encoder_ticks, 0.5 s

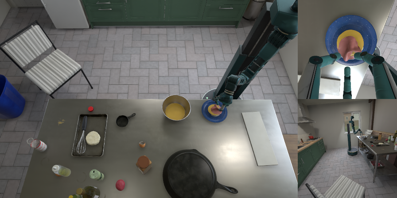R joints 41 11 120 22 -91 156, 410 -226 984, 8 -1 -100, -99 15 -8, 42, tips 0 -29 152, 25 15 152, -26 15 152. Torso joints 756. Base. Camera 1149 -581 2306, -46 -12 -88, -22 98 -2
2518,2178,3409,2300,1009,3822,42,0,-29,152,25,15,152,-26,15,152,756,0,0,2048

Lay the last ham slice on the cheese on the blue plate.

2465,2154,3379,2216,1041,3881,26,0,-19,150,16,10,150,-17,10,150,756,0,0,2048
